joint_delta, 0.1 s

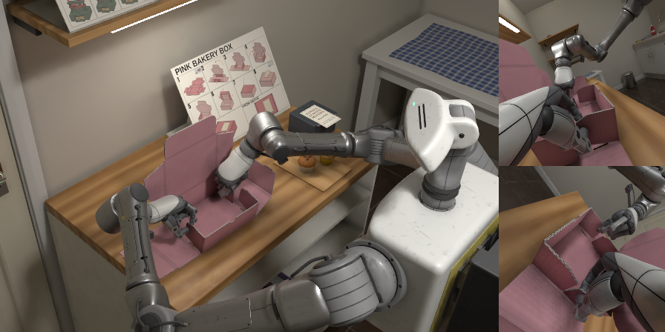R joints 49 37 -47 107 58 -71 -29, 661 -80 900, 34 -15 -93, 7 99 -14, 0, tips 18 43 121, 20 57 123, 7 49 68, -11 47 60. L joints 44 38 -28 86 108 -78 -49, 622 116 912, -21 -39 -90, -5 92 -39, 0, tips 19 -44 122, 20 -61 124, 7 -48 68, -11 -46 60. Torso joints 723. Base. Camera -237 875 2040, 51 -59 -62, -74 -67 3

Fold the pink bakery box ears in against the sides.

R498498496494499502497500t503526487i505477484m500500500r500499500 L500498500495501499496501t501490496i501511495m500500500r500501500 B500500500
